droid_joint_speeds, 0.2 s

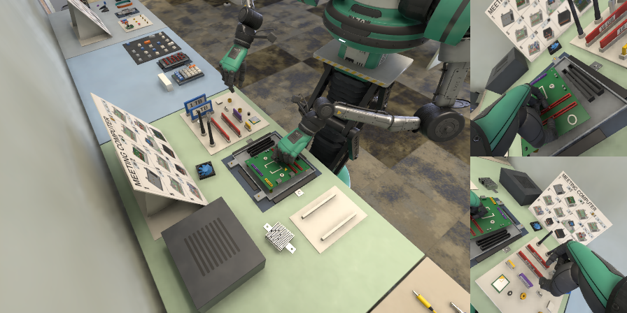R joints 0 100 -22 142 40 -47 68, 350 -261 164, 0 1 -100, 99 10 0, 15, tips 15 26 124, 16 68 125, 6 44 75, -10 41 66, -21 39 60. L joints 12 22 -49 112 -1 -72 40, 390 18 19, 1 1 -100, -97 25 0, 14, tips 17 -26 108, 17 -65 109, 6 -45 63, -10 -43 56, -22 -42 51. Torso joints 382. Base. Camera 846 295 703, -39 -47 -79, -72 69 -5

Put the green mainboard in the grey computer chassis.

[0.00, 0.00, 0.00, 0.00, 0.00, -0.01, 0.00, 0.84, 0.000, 0.000, 0.000, 0.000, 0.000, 0.000, 0.000, 0.000, 0.000, 0.000, 0.000, 0.000, 0.000, 0.000, 0.000, -0.03, -0.01, 0.00, 0.01, -0.06, -0.02, 0.05, 1.00, 0.000, 0.000, 0.000, 0.000, 0.000, 0.000, 0.000, 0.000, 0.000, 0.000, 0.000, 0.000, 0.000, 0.000, 0.000, 0.000, 0.000, 0.000, 0.00]
